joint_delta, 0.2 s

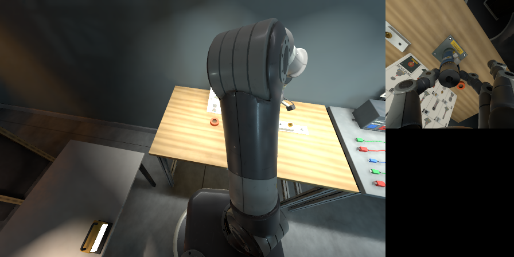R joints -39 28 -68 112 10 71 172, 518 -126 1028, 1 0 -100, -60 80 0, 41, tips 0 -34 176, 30 95 176, 0 30 177, -30 96 176. Torso joints 747. Base. Head 4 55. Camera 12 163 1605, 58 4 -82, 7 -100 0

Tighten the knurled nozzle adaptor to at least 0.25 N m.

R497501499500500500503485t500519494i500499500m500472490r500500500 B500500500
